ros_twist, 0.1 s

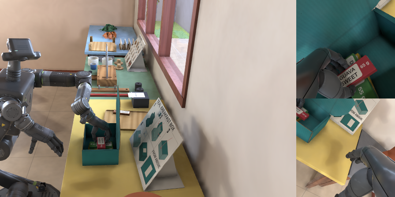R 274 -415 195, 0 0 -100, 100 0 0, 96, tips 15 -12 123, 21 106 124, 4 106 125, -13 107 122, -28 104 102. L 496 -126 51, 0 0 -100, -100 0 0, 37, tips 16 -20 124, 22 -72 126, 4 -71 125, -12 -71 121, -28 -68 110. Base. Camera 504 -1443 925, 15 89 -42, 99 -14 7

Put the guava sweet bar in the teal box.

right_twist: {linear: {x: 0.000, y: 0.000, z: 0.000}, angular: {x: 0.00, y: 0.00, z: 0.00}}
right_gripper: {position: 0.096}
right_thumb: {thumb_x: 0.000, thumb_y: 0.000, thumb_z: 0.000}
right_index: {index_x: 0.000, index_y: 0.000, index_z: 0.000}
right_middle: {middle_x: 0.000, middle_y: 0.000, middle_z: 0.000}
right_ring: {ring_x: 0.000, ring_y: 0.000, ring_z: 0.000}
right_little: {little_x: 0.000, little_y: 0.000, little_z: 0.000}
left_twist: {linear: {x: 0.000, y: 0.002, z: -0.005}, angular: {x: 0.00, y: 0.00, z: 0.00}}
left_gripper: {position: 0.022}
left_thumb: {thumb_x: 0.000, thumb_y: 0.000, thumb_z: 0.000}
left_index: {index_x: 0.000, index_y: 0.000, index_z: 0.000}
left_middle: {middle_x: 0.000, middle_y: 0.000, middle_z: 0.000}
left_ring: {ring_x: 0.000, ring_y: 0.000, ring_z: 0.000}
left_little: {little_x: 0.000, little_y: 0.000, little_z: 0.000}
cmd_vel: {linear: {x: 0.000, y: 0.000}, angular: {z: 0.00}}
